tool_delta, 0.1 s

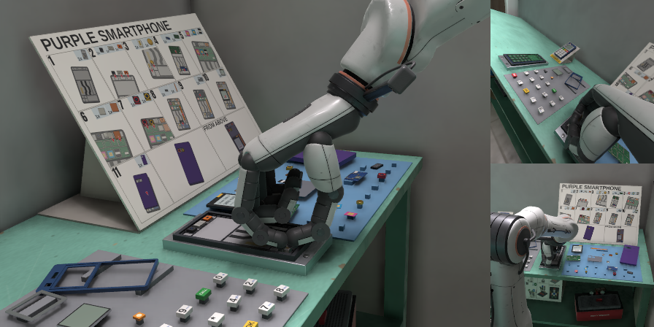R 33 318 654, -4 98 -18, -100 -3 7, 0, tips 23 57 154, 27 74 156, 8 61 105, -14 57 94, -31 55 85. Base. Camera 1098, -2 30 95, 100 5 0

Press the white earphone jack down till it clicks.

R488491477501500500504t501492501i497514501m500500501r500500500l500500500
